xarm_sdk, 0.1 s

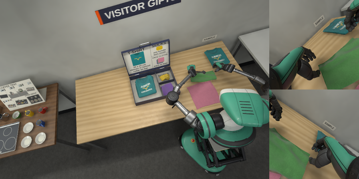R 611 -194 875, 13 9 -99, 99 -7 13, 29, tips 15 25 124, 21 68 125, 4 69 125, -12 69 121, -28 70 109. L 652 20 876, 11 -14 -98, -92 35 -16, 45, tips 15 -17 124, 21 -77 126, 4 -77 125, -13 -78 121, -28 -79 109. Base. Camera -147 583 2270, 48 4 -87, -21 -96 -16
right.set_servo_cartesian([611.4, -193.9, 875.0, 172.7, -5.5, 86.9])
right.set_gripper_position(253)
right.move_thumb(15.0, 25.0, 124.2)
right.move_index(21.0, 68.3, 125.2)
right.move_middle(3.7, 68.8, 125.1)
right.move_ring(-12.4, 68.6, 121.4)
right.move_little(-27.7, 70.3, 109.3)
left.set_servo_cartesian([652.0, 20.0, 875.7, -170.9, -5.1, -111.7])
left.set_gripper_position(401)
left.move_thumb(15.2, -16.7, 124.3)
left.move_index(21.0, -76.9, 125.5)
left.move_middle(3.9, -77.2, 125.3)
left.move_ring(-12.9, -77.5, 121.2)
left.move_little(-28.0, -79.2, 109.3)
base.move(0.0, 0.0, 0.0)

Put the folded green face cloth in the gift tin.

right.set_servo_cartesian([604.4, -199.7, 881.6, 172.6, -4.8, 89.8])
right.set_gripper_position(255)
right.move_thumb(14.9, 25.0, 124.1)
right.move_index(20.8, 68.8, 125.3)
right.move_middle(4.4, 69.6, 124.5)
right.move_ring(-12.5, 68.5, 121.4)
right.move_little(-27.7, 70.5, 109.3)
left.set_servo_cartesian([649.7, 22.1, 884.1, -171.2, -4.3, -116.9])
left.set_gripper_position(402)
left.move_thumb(15.3, -16.8, 124.3)
left.move_index(21.0, -76.7, 125.5)
left.move_ring(-12.9, -77.6, 121.1)
left.move_little(-27.9, -79.4, 109.3)
base.move(0.1, -0.1, 0.0)
